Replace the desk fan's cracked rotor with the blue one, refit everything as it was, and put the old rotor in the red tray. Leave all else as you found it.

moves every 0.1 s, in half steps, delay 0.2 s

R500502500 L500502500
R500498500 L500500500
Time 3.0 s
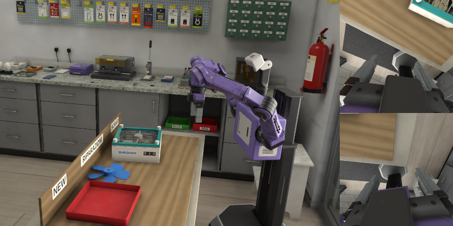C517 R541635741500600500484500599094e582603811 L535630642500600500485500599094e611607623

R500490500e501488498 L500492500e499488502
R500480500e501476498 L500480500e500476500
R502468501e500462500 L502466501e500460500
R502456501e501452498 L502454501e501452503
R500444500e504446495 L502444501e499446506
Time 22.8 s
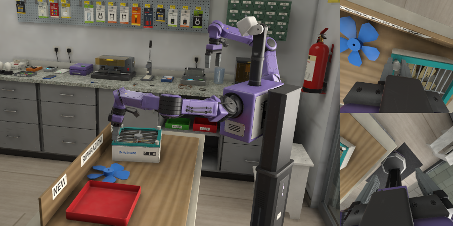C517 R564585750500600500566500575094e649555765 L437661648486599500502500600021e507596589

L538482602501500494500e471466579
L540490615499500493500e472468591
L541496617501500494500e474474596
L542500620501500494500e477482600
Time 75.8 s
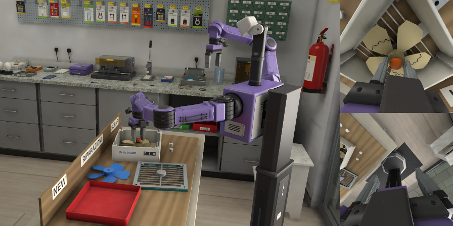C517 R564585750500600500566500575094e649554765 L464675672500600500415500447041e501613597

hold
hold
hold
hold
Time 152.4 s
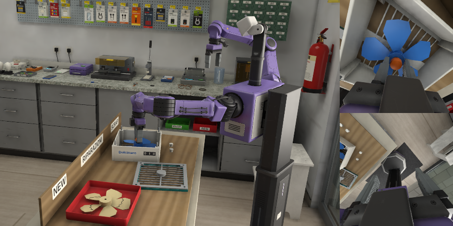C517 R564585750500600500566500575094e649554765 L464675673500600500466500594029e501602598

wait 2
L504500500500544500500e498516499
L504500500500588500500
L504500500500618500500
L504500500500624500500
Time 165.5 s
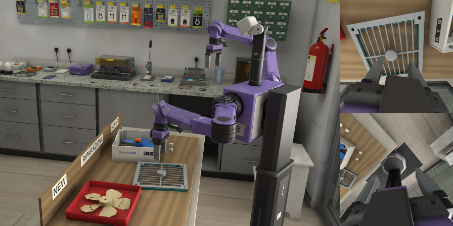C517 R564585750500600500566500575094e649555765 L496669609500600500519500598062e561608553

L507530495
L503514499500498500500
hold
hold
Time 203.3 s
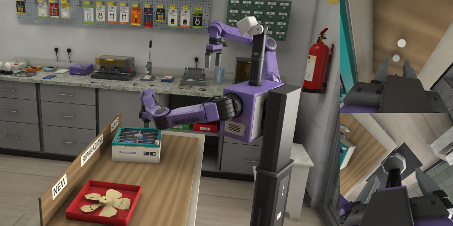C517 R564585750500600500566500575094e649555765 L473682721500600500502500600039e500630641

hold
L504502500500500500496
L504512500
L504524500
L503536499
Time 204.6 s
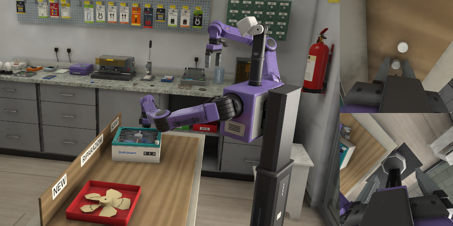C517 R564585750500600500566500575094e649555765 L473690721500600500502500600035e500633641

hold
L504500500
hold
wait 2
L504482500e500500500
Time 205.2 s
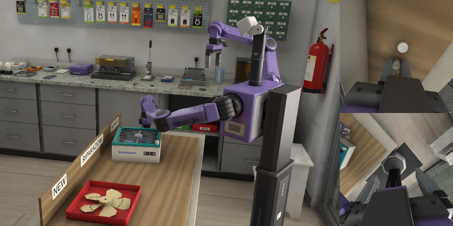C517 R564585750500600500566500575094e649555765 L473690721500600500502500600021e500633641

L503460499e498494499
L499428497e493478497
L494404495e488462497
L485386489e487452496
L474382481e487446496
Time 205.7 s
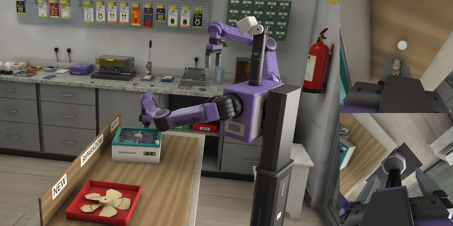C517 R564585750500600500566500575094e649555765 L472682720500600500502500600021e499629641

L457390470e490452493
L439402460
L422422449
L411442440e496474494
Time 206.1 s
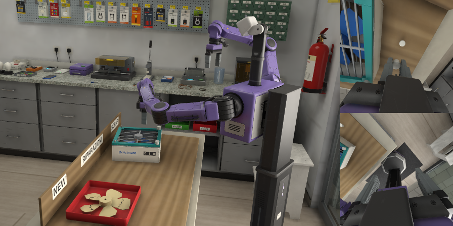C517 R564585750500600500566500575094e649554765 L466661717500600500502500600021e497620639

L406464437
L409482436
L424494446
L445504458
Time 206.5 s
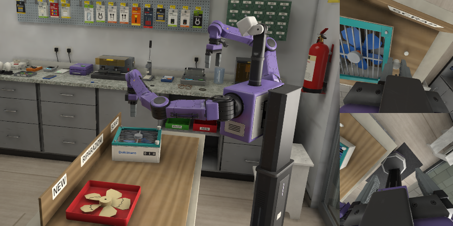C517 R564585750500600500566500575094e649555765 L449651706501600500502500600021e496615638

L472516475
L492524489
L504520497e503516512
hold
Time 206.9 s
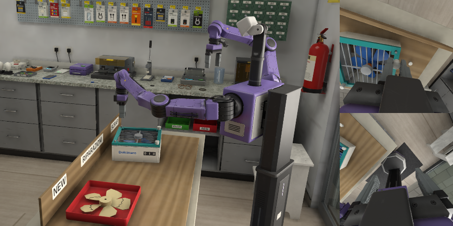C517 R564585750500600500566500575094e649555765 L439653699501600500502500600021e496614638

L507502499
hold
hold
L507512499
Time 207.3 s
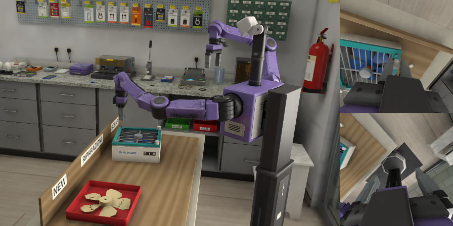C517 R564585750500600500566500575094e649555765 L438655699500600500502500600021e496616638

L507526499
L505542498
L505546498
L505540498
L505528498
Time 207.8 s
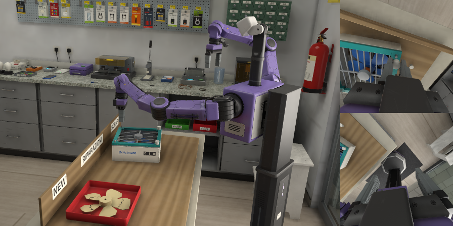C517 R564585750500600500566500575094e649555765 L438660699500600500502500600021e497618638

hold
L507504499
L507500499
hold
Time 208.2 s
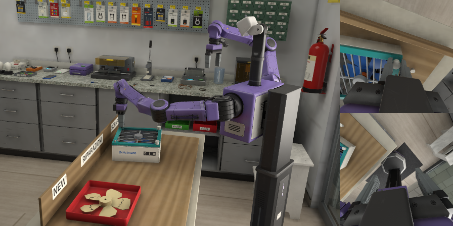C517 R564585750500600500566500575094e649555765 L438665699500600500502500600021e497619637

hold
L507506499
L507514499
L507520499
L505522498
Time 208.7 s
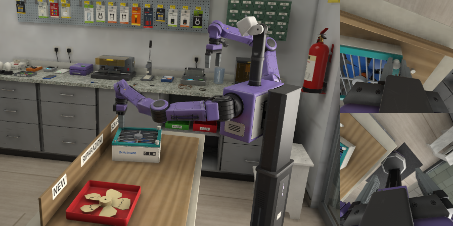C517 R564585750500600500566500575094e649555765 L438666699500600500502500600021e497620637

L505528498e506518516
L505530498
L505532498
hold
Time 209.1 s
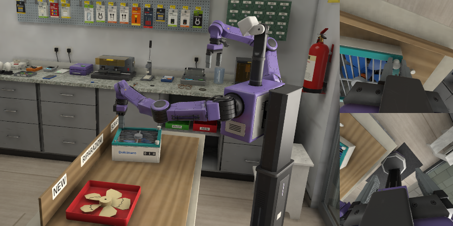C517 R565585750500600500566500575094e649554765 L438666699499600501502499600021e497621637

L507530499
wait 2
L507520499
L507510499
L507502499
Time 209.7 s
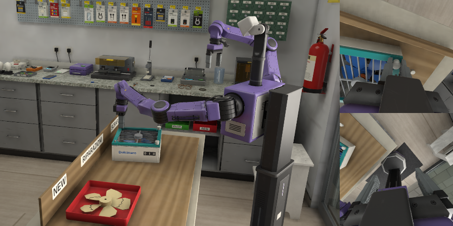C517 R565585750500600500566500575094e649555765 L438666699499600501502499600021e497621637

L507498499
L507496499
hold
hold
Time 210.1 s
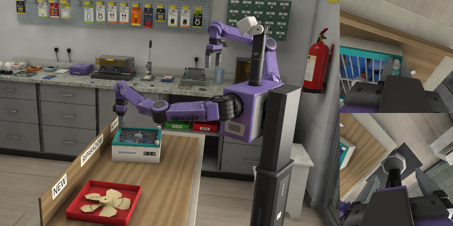C517 R564585750500600500566500575094e649555765 L438666699500600500502500600021e497620637

L507496499500500500514
hold
hold
hold
hold
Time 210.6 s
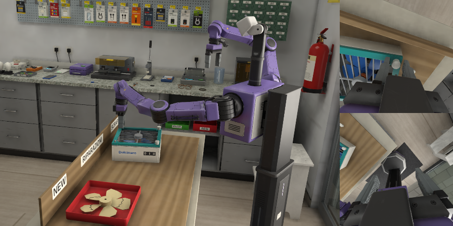C517 R564585750500600500566500575094e649554765 L438666699500600500502500600035e497620637

hold
L507484499
L509468500
L516454508
L528454520500498500504
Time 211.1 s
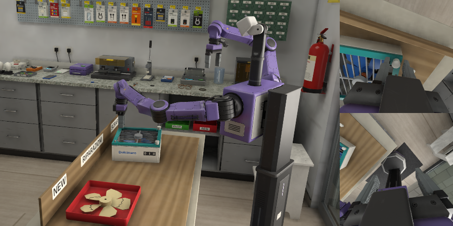C517 R564585750500600500566500575094e649554765 L438663699500600500502500600035e497619637

L548470543e505496531
L567490563e508506535
L581514576e510518538
L581530576e512520535
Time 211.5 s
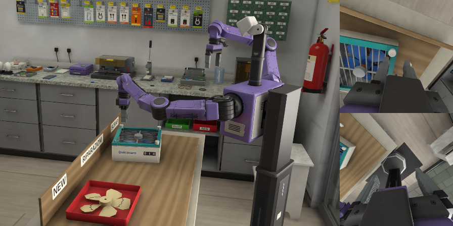C517 R564585750500600500566500575094e649554765 L445658706500600500501500600039e497617640

L573554570e514528536
L563574559e515536534
L545588539e515540520
L529590523e514542513
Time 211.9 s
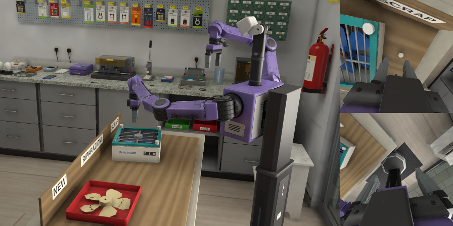C517 R564585750500600500566500575094e649555765 L458666719500600500501500600039e499622646

L515574510e512536508
L508552502
L505528498
hold
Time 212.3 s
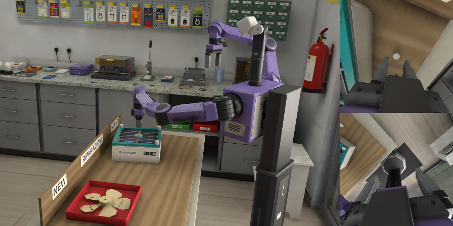C517 R564585750500600500566500575094e649554765 L461680722500600500501500600039e501628648

hold
L504498500
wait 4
L505498498
hold
hold
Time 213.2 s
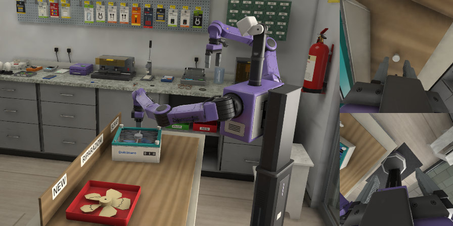C517 R564585750500600500566500575094e649555765 L461682722500600500501500600039e501629648

hold
L504512500500500500496
L504524500
L505536498
L504538497
L504534497
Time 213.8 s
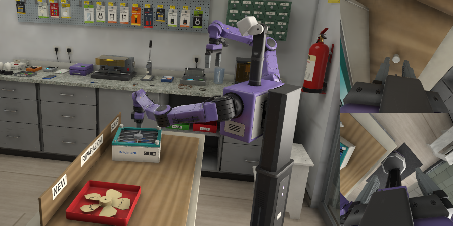C517 R564585750500600500566500575094e649555765 L461685722501600500501500600035e501630648

L504524500
L504512500
L504504500
hold
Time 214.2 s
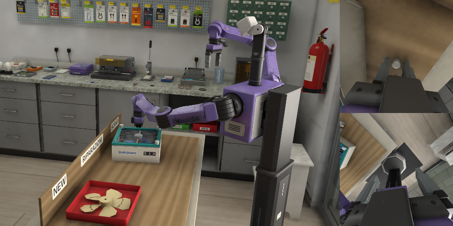C517 R564585750500600500566500575094e649555765 L461690722501600500501500600035e502631648

L504500497499500502466
hold
hold
hold
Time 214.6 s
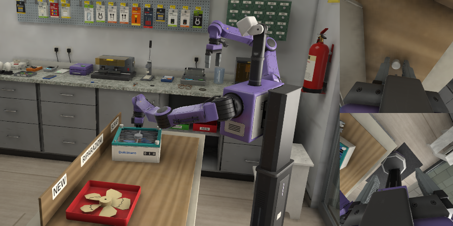C517 R564585750500600500566500575094e649555765 L461691722500600500501500600021e502631648

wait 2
L504480500
L505460498e498492499
L502428492e493482492
L500408482e488470483
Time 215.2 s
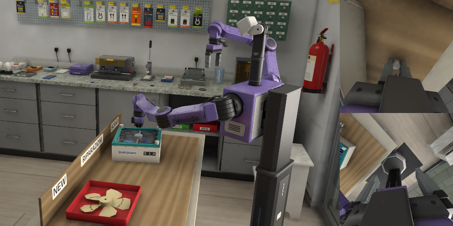C517 R564585750500600500566500575094e649555765 L461687722500600500501500600021e501630648

L493394463e482460469
L488394446e481462456
L481404424e481464438
L476416411e485472429
